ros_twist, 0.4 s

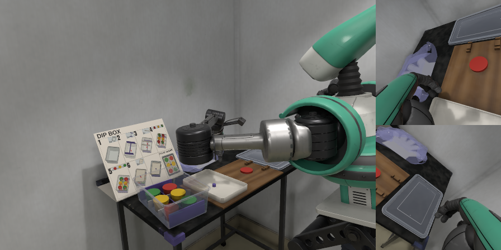R 354 -386 998, 1 -1 -100, 100 1 1, 66, tips 15 6 125, 24 88 126, 6 87 126, -10 40 66, -22 39 60. L 523 52 927, -1 0 -100, -71 71 1, 68, tips 15 -6 124, 24 -88 126, 6 -88 125, -10 -40 66, -21 -39 60. Base. Camera -221 845 1341, 74 -62 -24, -65 -76 -5

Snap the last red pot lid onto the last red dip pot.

right_twist: {linear: {x: 0.000, y: 0.000, z: 0.000}, angular: {x: 0.00, y: 0.00, z: 0.00}}
right_gripper: {position: 0.066}
right_thumb: {thumb_x: 0.000, thumb_y: 0.000, thumb_z: 0.000}
right_index: {index_x: 0.000, index_y: 0.000, index_z: 0.000}
right_middle: {middle_x: 0.000, middle_y: 0.000, middle_z: 0.000}
right_ring: {ring_x: 0.000, ring_y: 0.000, ring_z: 0.000}
right_little: {little_x: 0.000, little_y: 0.000, little_z: 0.000}
left_twist: {linear: {x: -0.011, y: -0.238, z: -0.005}, angular: {x: -0.01, y: -0.03, z: 0.17}}
left_gripper: {position: 0.068}
left_thumb: {thumb_x: 0.000, thumb_y: 0.000, thumb_z: 0.000}
left_index: {index_x: 0.000, index_y: 0.000, index_z: 0.000}
left_middle: {middle_x: 0.000, middle_y: 0.000, middle_z: 0.000}
left_ring: {ring_x: 0.000, ring_y: 0.000, ring_z: 0.000}
left_little: {little_x: 0.000, little_y: 0.000, little_z: 0.000}
cmd_vel: {linear: {x: 0.000, y: 0.000}, angular: {z: 0.000}}
